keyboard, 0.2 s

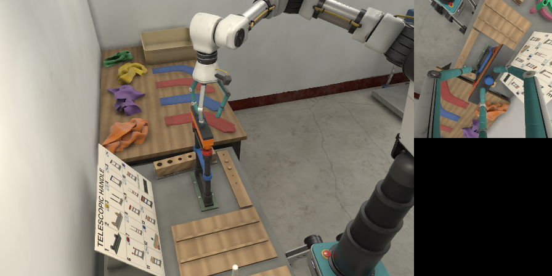R -10 576 779, -2 100 0, -97 -2 -25, 61, tips 0 -38 200, 32 18 198, -33 18 198. Base. Camera 951, -1 65 76, 100 2 0

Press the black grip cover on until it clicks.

> z2 index 1 0 1 middle -1 1 2
